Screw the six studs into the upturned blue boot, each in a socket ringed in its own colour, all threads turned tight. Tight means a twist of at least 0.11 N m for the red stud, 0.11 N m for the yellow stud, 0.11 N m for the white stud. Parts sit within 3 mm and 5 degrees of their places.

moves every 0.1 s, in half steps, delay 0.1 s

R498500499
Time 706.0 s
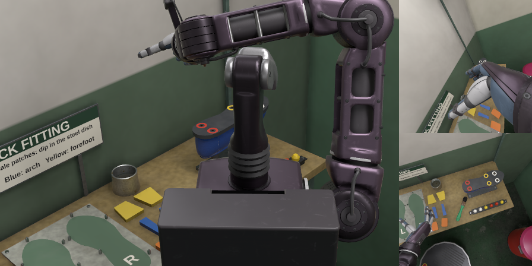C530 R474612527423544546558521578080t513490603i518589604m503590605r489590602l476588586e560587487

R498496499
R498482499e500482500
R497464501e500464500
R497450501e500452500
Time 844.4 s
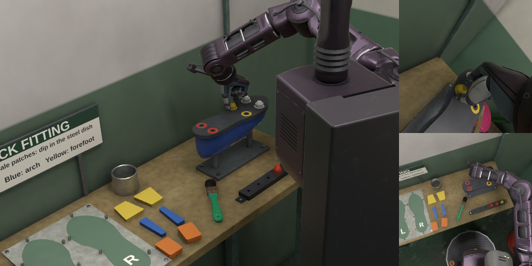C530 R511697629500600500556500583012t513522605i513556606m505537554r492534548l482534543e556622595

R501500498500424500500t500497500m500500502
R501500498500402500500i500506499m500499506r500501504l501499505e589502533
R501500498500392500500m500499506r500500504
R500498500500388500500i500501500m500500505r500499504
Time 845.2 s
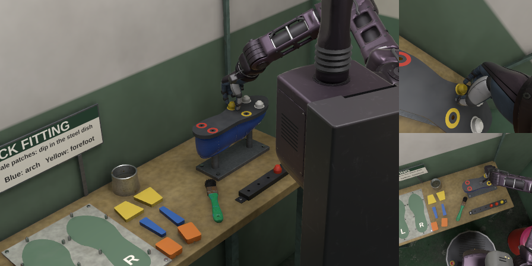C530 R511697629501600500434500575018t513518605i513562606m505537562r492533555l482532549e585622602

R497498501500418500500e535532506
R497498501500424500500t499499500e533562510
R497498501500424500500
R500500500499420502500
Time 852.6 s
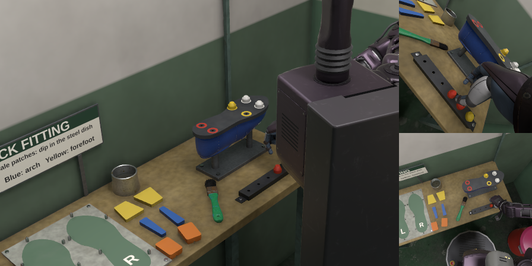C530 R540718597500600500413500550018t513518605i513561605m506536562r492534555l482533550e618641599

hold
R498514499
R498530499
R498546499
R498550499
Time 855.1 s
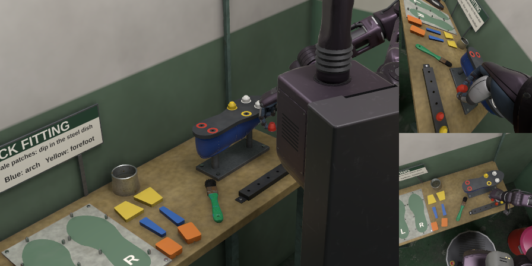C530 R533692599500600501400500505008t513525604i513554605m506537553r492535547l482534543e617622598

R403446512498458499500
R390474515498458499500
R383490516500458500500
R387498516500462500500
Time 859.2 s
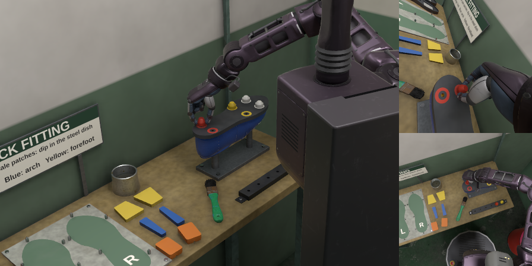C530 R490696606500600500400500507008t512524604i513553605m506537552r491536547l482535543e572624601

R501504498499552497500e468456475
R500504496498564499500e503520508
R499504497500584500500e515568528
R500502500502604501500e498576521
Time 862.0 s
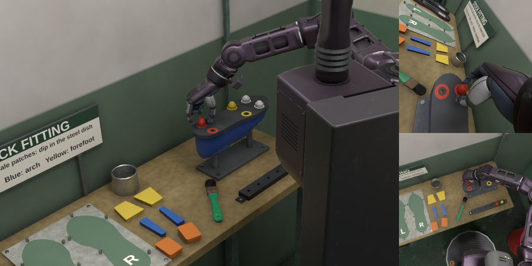C530 R490696606501600500402501478018t512517604i513561605m505536562r492534555l482533550e575635603

R497500496500408500500e442542482
R498498495500420500500t500505500i500491500
R498498495500440500500
Rt501505500i500495500
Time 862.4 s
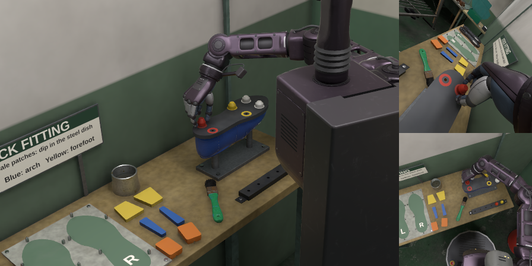C530 R490696606500600499430500428014t512520604i513557605m505536562r492534555l482533550e566645601

R501500498502502501500t501504500e504494502
R500498500502536501500t500502499i500497499e533484514
R500500500503566499500t500506498i501493498m500500499r500500499l500500499
R501500498501584498500t501509498i502488497m500500497r500500497l501500498
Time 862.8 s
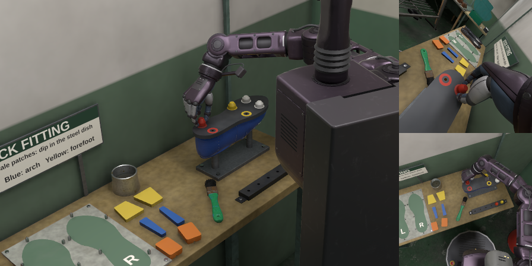C530 R490697606501600500420501440010t512523604i513554605m505536562r492534555l482533550e568643601

R501498498500590500500t501510497i502487496e552444512
R501498498500588500500m500500497r500500498l501500498
R501498498502582501500m500500497r500500498l500500498
R501498498502574501500t502510498r500500498
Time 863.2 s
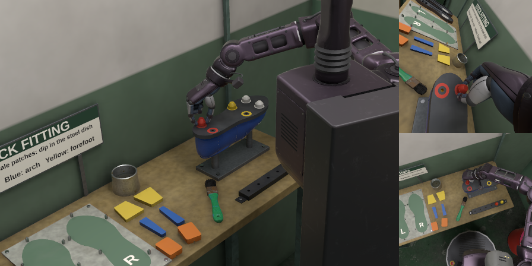C530 R490697606501600500401501488008t512524604i513553605m505536559r492534552l483533547e575634603

R502498496500568500500i501489497m500500497r500500498l500500498e478432482
R502500496500566500500r500500498e492480494
R502500496500578500500e496526504
R499498497502592501500t503509498i502488496m500500498r500501498l500501498
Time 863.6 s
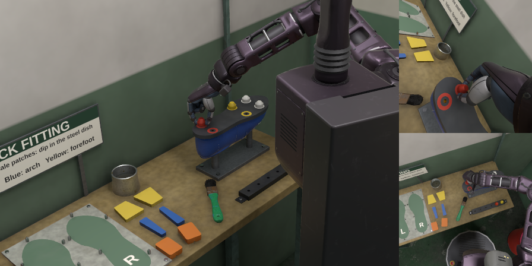C530 R490697606501600500406501535008t511524604i513554605m505536555r492533550l482533545e572622600

R499498497502606501500
R499498497502612501500e434508481
R497500496503614499500m500501499r500501499l500501499e414492466
R497498496503614499500
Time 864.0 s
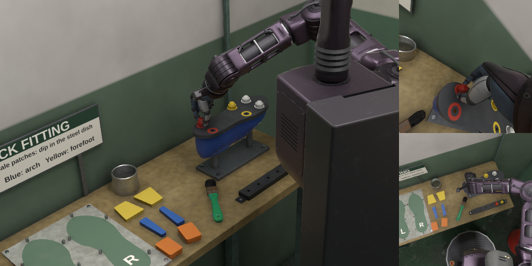C530 R490697606500600499462501592009t512524604i513553605m505537553r492535548l482534543e561626598

R497498496503610499500e409490450
R500498496501600498500t502508498i502490497e410470438
R498498495503578499500t501503499i501496499e423468440
R497496496503552499500t500499500i500501500e447478454
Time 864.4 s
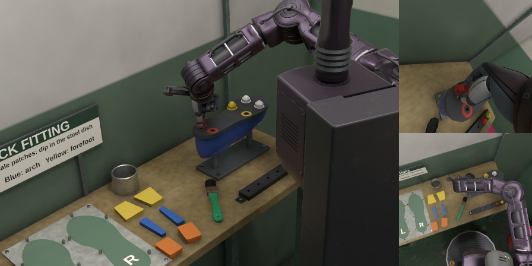C530 R490697606500600499522501597009t512523604i513553605m505537553r492535548l482535543e548623590

R497498496501528498500t500497500i499503500
Rt501495500i500504500
Rt501495500i500505500m500499504r500498502l500499501
R501498498t501497500i500504500m500500505r500499505l500498504
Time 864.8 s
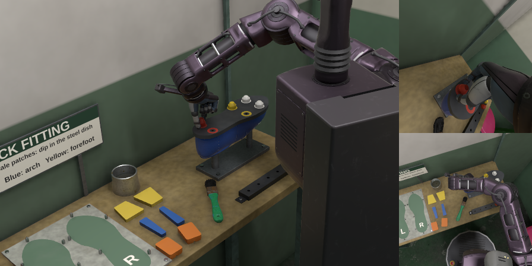C530 R490697606500600500539500592016t512519604i513559605m505537554r492534548l482535543e541621584

Rm500500505l500499503
Rm500500505r500500503
Rm500500504r500500502l500500501
Rm500500503l500500501
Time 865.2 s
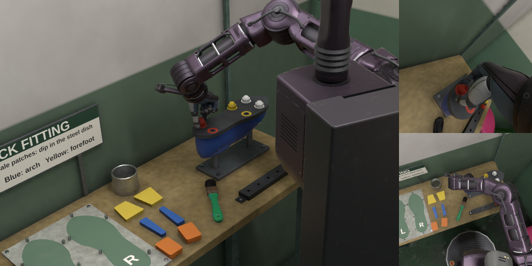C530 R490696606501600500539500592018t513518604i513561605m505537560r492534552l482533546e541621584

R503500499r500500502
Rr500500502l501500503
hold
R499498497
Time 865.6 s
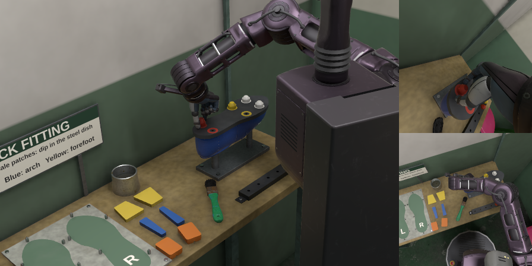C530 R490697606501600500539500592019t513518604i513561605m505537562r492534555l482533549e541621584

hold
R499498497500494500500
R501500498500482500500
R501500498500460500500e535504528
R501500498500432500500e562520551
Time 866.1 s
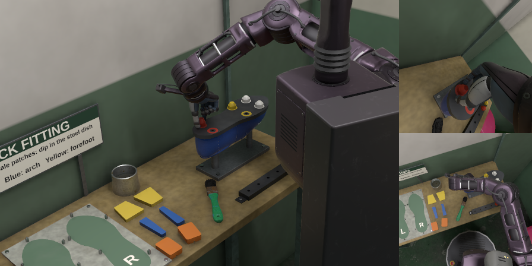C530 R490696606500600500534500594019t513518604i513561605m505537562r492534555l482533550e542620585

R501500498500410500500e582526560
R503500499499396502500
R501500498499390502500
R501500498500388500500
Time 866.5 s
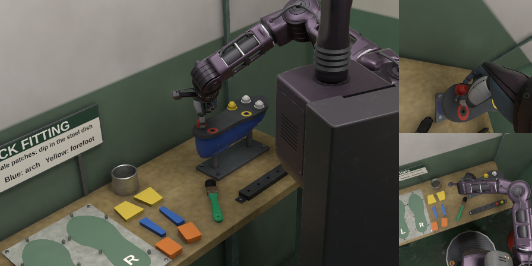C530 R490697606500600500478500598019t513518604i513561605m505537562r492534555l482533550e556624595

R499498497500388500500e579514530
R501500498498392499500
R501500498498400499500
R500498500499412502500
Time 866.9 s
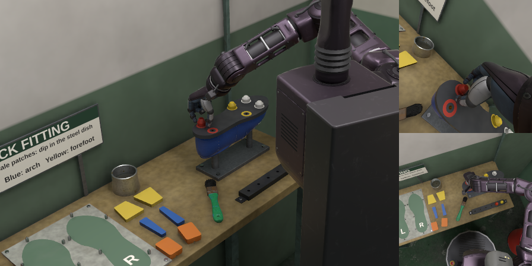C530 R490697606501600500417501555019t513518604i513561605m505537562r492534555l482533550e571625601

R496498500499422502500
R496498500500426500500
R498500499500424500500
R501500498500418500500
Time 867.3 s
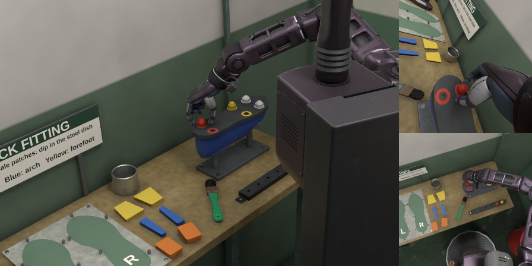C530 R490696606501600500400501502019t513518604i513561605m505537562r492534555l482533550e575630602

R502500496499412502500
R498500495499408502500
R498500495502414501500t500508500i500495500e436526482
R498498495502432501500t500509500
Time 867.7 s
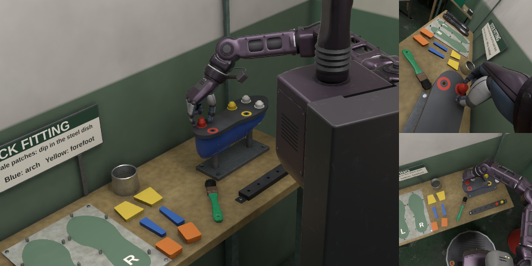C530 R490697606500600499420500440018t513518604i513561605m505537562r492534555l482533550e567645601

R499498497502460501500t500504500i500495500
R499500497500496500500i500495500
R501500498501528498500t500499500
R500500500503558499500t500505499i500496499e554476518
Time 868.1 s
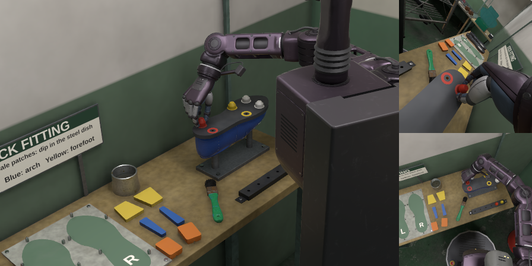C530 R490697606500600499435499424011t513523604i513556606m505537562r492534555l482533550e563646600

R500500500503578499500t501510498i501492497m500500498r500500498l500500498
R500500500500590500500t501512497i502489496m500500497
R501498498499590502500r500500497e535428506
R499498497501584503500t501511497i502488497m500500497l500500498
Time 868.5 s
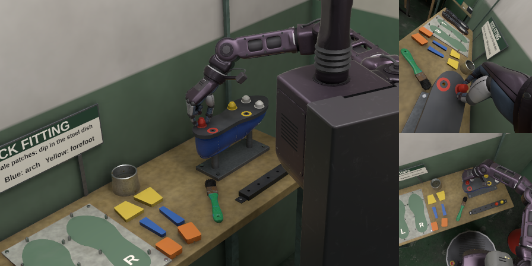C530 R490697606501600500407501462008t513525604i513555605m506537560r492534554l482533548e573640603

R499498497502574501500r500500498
R499498497500568500500m500500497r500500498l501500498e476428481
R500500496498566499500r500500498l501501498e487472491
R499500497497576501500e500522504
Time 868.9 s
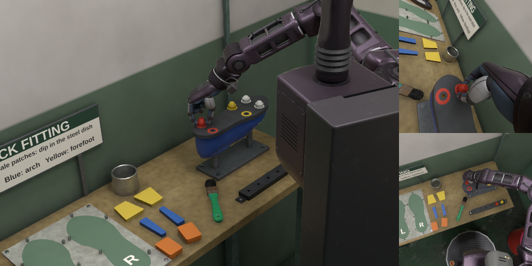C530 R490697606501600501401501514008t512525604i514554605m506537557r492534551l482533546e572622600

R501500498499590502500i501489496m500500498r499500498l500500498
R500498500502602501500
R498498499503612499500
R499498497502614501500i501488497m500501498r500501499l500501499e420498472
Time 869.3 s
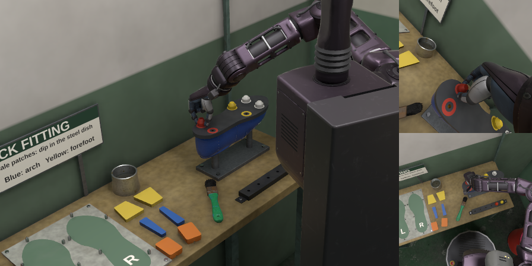C530 R490697606500600500425501566008t513525604i514555605m506537555r492533549l482534544e569626600

R498498499502614501500e411496463
R498498499500610500500e410494456
R499498497500604500500t502512497i501490497e409476441
R499498497500586500500t501506499i500495499e418470440
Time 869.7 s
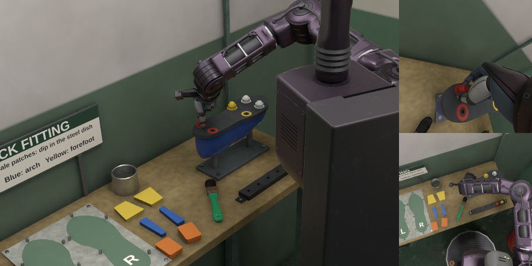C530 R490697606500600500493500600009t512524604i513554605m506538553r492534548l482535543e553626594

R499498497503560499500t501500500i500501500e442478451
R501498498500526500500t500498500i500502500
R501500498500492500500t501496500i501504500
R503500499498458499500t501494500i500505500m500499503r500500502l500499502e535504528
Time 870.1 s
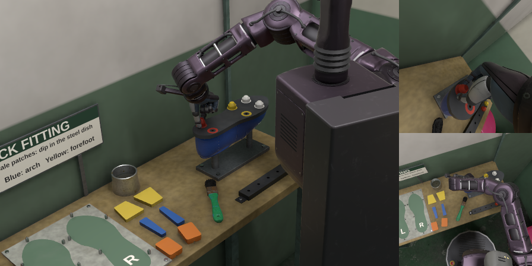C530 R490697606500600500535500594012t512522605i513556606m506538553r492534548l482535543e542621585

R501500498498428499500t501496500m500499506r500500503l501498503e562522551
R501500498500406500500m500498506l500499504e584524560
R501500498500392500500m500500505r500500505
R501498498499386502500m500500504l500500501
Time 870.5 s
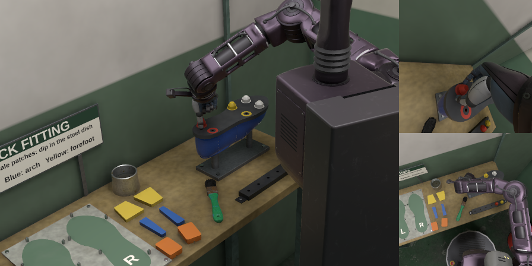C530 R490697606501600500485500599018t513518604i513561606m506536559r492534551l482533547e556624595

R499498497499386502500l500500501
R502500496500390500500r500500502l500500501e579518530
R501500498500394500500
R501500498498402499500l500500501
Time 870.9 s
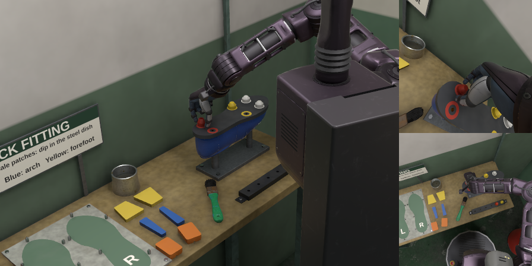C530 R490697606501600500420501560018t513518604i513561606m506536562r492534555l482533548e572626601

R498498499497416501500l501499502
R496498498499424502500
R496498500501426503500
R498500499500422500500
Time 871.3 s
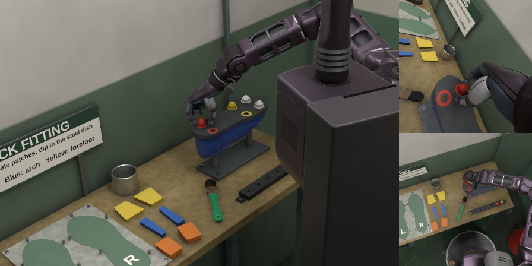C530 R490697606501600500401501513018t513518604i513561606m506536562r492534556l482532550e575627602

R501500498500414500500
R500500496500410500500
R497500496500408500500e441546484
R498500495500418500500t500505500i500494500
